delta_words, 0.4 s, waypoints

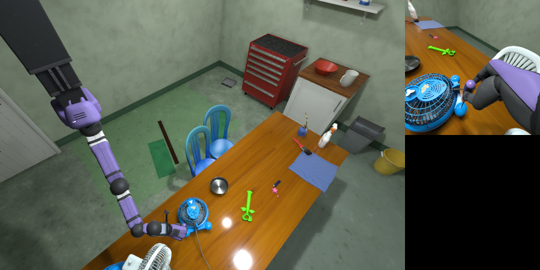R -118 1247 334, 13 90 42, 93 3 -37, 1, tips 19 31 121, 16 63 122, 7 32 70, -8 28 65, -17 31 56. Base. Camera 2238, 0 76 65, 100 0 0

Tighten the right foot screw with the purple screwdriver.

R down 4 close 1t502538479i508461481m500499500r500500499l500500501
